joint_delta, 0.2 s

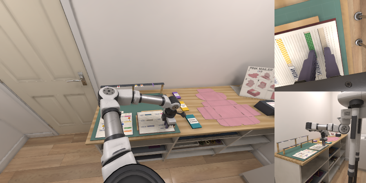R joints -23 95 103 114 88 75 -1, 604 -241 867, -4 -1 -100, -100 -2 4, 17. Torso joints 673. Base. Camera 255 -5 1477, 78 -5 -63, -7 -100 0

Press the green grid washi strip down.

R503496505496504497501501
